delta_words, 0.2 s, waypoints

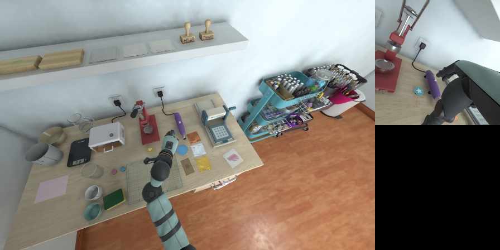R -104 658 302, 0 91 40, 15 -40 90, 96, tips 15 -12 123, 26 105 124, 5 106 125, -11 40 67, -27 37 60. Base. Head -17 57. Camera 1508, 0 84 54, 100 0 0

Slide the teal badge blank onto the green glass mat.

R left 2 down 12 away 28 tipnear 7 cw 5 tipright 1t500500500i500500500r500500500l500500500 B500500500
